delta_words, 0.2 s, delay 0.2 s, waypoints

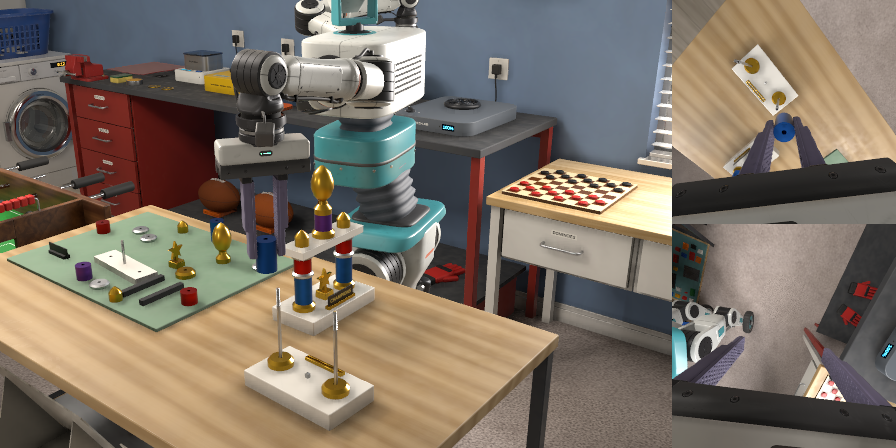R 204 413 2270, 0 100 0, 44 0 90, 128. L -110 425 1027, -1 100 1, -96 -1 -30, 31. Base. Camera 1506, 0 35 94, 100 1 0

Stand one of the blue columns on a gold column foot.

R right 0 L right 15 down 12 near 13 tipright 1 close 31 B500500499
